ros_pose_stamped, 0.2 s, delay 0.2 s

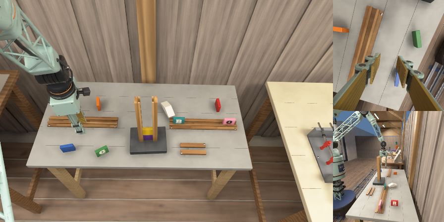R 769 126 132, 1 -1 -100, -98 -18 -1, 44. Base. Camera 232 -202 1017, 57 -4 -82, -2 -100 4
pose: {position: {x: 0.7685, y: 0.1261, z: 0.1324}, orientation: {x: -0.768, y: 0.640, z: -0.008, w: 0.000}}
gripper: {position: 0.0445}
base: {forward: 0.0000, left: 0.0000, turn_left: 0.000}

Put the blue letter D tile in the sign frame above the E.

pose: {position: {x: 0.7352, y: 0.1943, z: 0.1128}, orientation: {x: -0.769, y: 0.639, z: 0.001, w: 0.000}}
